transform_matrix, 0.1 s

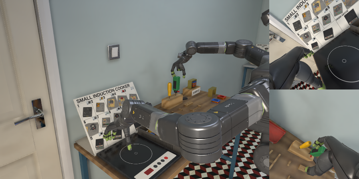R 637 -232 263, -7 -12 -99, 100 -5 -7, 70, tips 15 5 124, 23 90 125, 6 89 125, -10 40 66, -21 39 60. L 453 470 134, 0 0 -100, -100 -1 0, 96, tips 15 12 123, 21 -106 124, 4 -106 125, -13 -107 122, -28 -104 102. Base. Camera -135 940 627, 69 -65 -32, -69 -72 -2
right matrix: 0.040 0.997 -0.072 0.637 0.992 -0.049 -0.116 -0.232 -0.119 -0.067 -0.991 0.263; gripper: 0.070; thumb: 0.015 0.005 0.124; index: 0.023 0.090 0.125; middle: 0.006 0.089 0.125; ring: -0.010 0.040 0.066; little: -0.021 0.039 0.060
left matrix: 0.007 -1.000 0.004 0.453 -1.000 -0.007 0.000 0.470 0.000 -0.004 -1.000 0.134; gripper: 0.096; thumb: 0.015 0.012 0.123; index: 0.021 -0.106 0.124; middle: 0.004 -0.106 0.125; ring: -0.013 -0.107 0.122; little: -0.028 -0.104 0.102
base: 0.000 0.000 0.000

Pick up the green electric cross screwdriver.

right matrix: 0.000 0.999 -0.035 0.672 0.998 -0.003 -0.067 -0.271 -0.067 -0.035 -0.997 0.263; gripper: 0.065; thumb: 0.015 0.011 0.124; index: 0.023 0.088 0.125; middle: 0.006 0.086 0.125; ring: -0.010 0.040 0.064; little: -0.021 0.039 0.059
left matrix: 0.008 -1.000 0.006 0.454 -1.000 -0.008 -0.001 0.470 0.001 -0.006 -1.000 0.134
